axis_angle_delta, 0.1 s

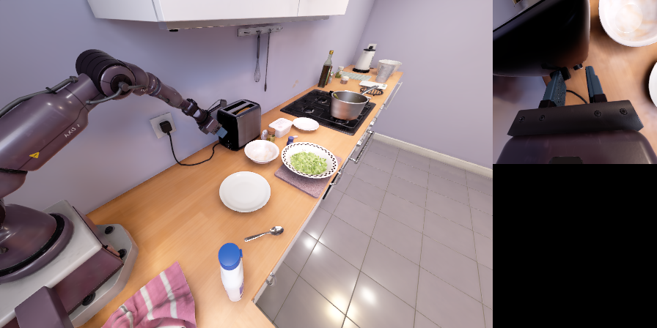R 611 36 1028, 58 -23 -78, -37 -93 0, 36. Camera 138 -433 1432, 60 42 -68, 57 -82 0

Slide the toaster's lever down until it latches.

position: -0.1 0.0 -2.6; rotation: -0.16 0.94 0.30 0.5; gripper: 3.6
